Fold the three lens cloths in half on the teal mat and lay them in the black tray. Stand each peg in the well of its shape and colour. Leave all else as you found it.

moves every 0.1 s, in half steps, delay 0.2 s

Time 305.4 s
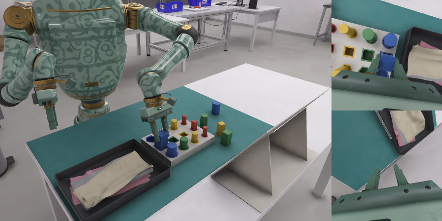C529 R408614431512594468532466412039e349605475 L501634444522594474424500435036e524556515

hold
hold
hold
hold
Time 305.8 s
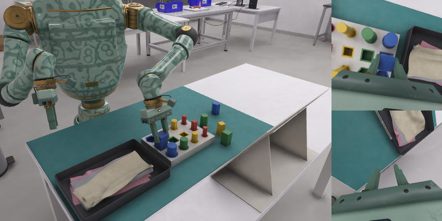C529 R408614431512594468532466412039e349605475 L501635443522594474424500435036e524557515

hold
hold
hold
L499496503
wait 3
L498506501
L497512503
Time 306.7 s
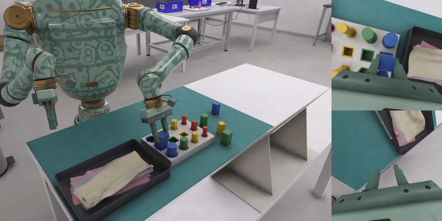C529 R408614431512594468532466412039e349605475 L501635443522594473424500435036e524557515

L497514503
L499514503
L499510503
L498506501
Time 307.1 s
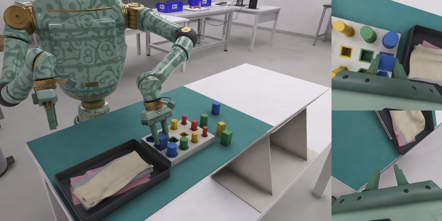C529 R408614431512594468532466412039e349605475 L501638443523594473424500435036e524558515

hold
L497500503
hold
hold
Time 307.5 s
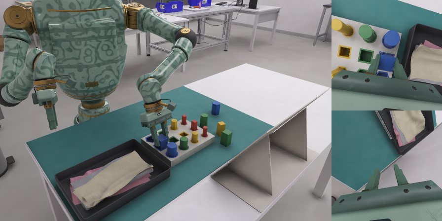C529 R408614431512594468532466412039e349605475 L501639443523594474424500435036e523559514

L499500503503500501512
hold
hold
hold
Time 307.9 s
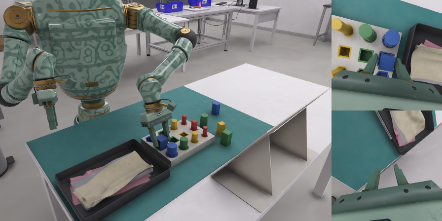C529 R408614431512594468532466412039e349605475 L500639444523594474424500435048e523559514

hold
hold
L500490500
L498478501
L498466501
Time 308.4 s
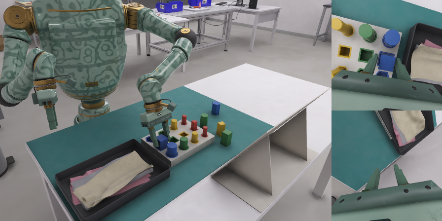C529 R408614431512594468532466412039e349605475 L500639444522594474424500435048e523559514

L501460502
L505458502e509470505
L511462506500502500500
L536472517501506502500
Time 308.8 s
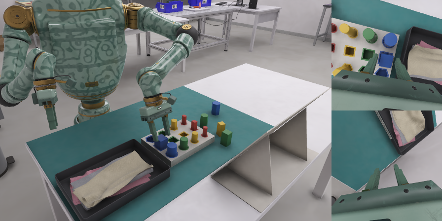C529 R408614431512594468532466412039e349605475 L501632444522594474424500435048e525556515

L561484530503510501500
L574494535503512501500
L577500536503512501497
L577502536503512501500
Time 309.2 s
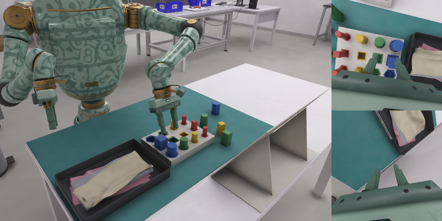C529 R408614431512594468532466412039e349605475 L510627448520594474421500439048e530552521

L577502536503514501500
L578502538503514503500
L580502537503512503500
L578502538503512501500
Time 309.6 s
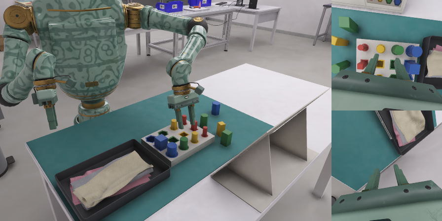C529 R408614431512594468532466412039e349605475 L526627456517595474415500447045e537552534

L578502538503512501500e515494544
L578500538503514501500
L577500536503514501500
L577504536503512501500
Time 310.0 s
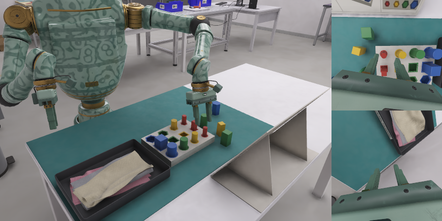C529 R408614432512594468532466412039e349605475 L543628464513596475411500455045e541552545

L574506533503510501500
L556506528502508499500
L539504520500504500500
L520500511500502500500
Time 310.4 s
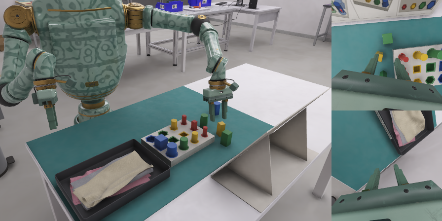C529 R408614431512594468532466412039e349605475 L559629471509597476407500463045e543552551

L506500504
hold
hold
L499508503
L501516502500498500500
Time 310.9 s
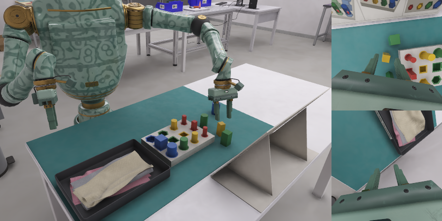C529 R408614431512594468532466412039e349605475 L563630473509597476406500465045e543553553

L501526502
L500532500500496500500
L498536501
L500532500
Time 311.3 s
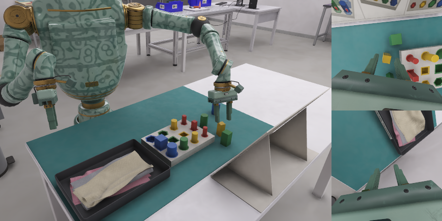C529 R408614431512594468532466412039e349605475 L563633473509597476407500464045e543554552

L500526500
L500518500
hold
hold
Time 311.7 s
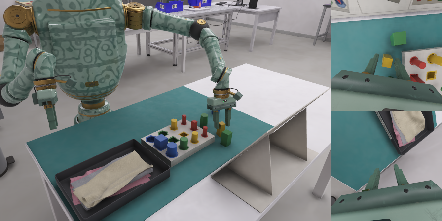C529 R408614431512594468532466412039e349605475 L563640473509597476407500463045e542557550

hold
L501498502500500500460
L500500500500500500460
L498500501500500500472
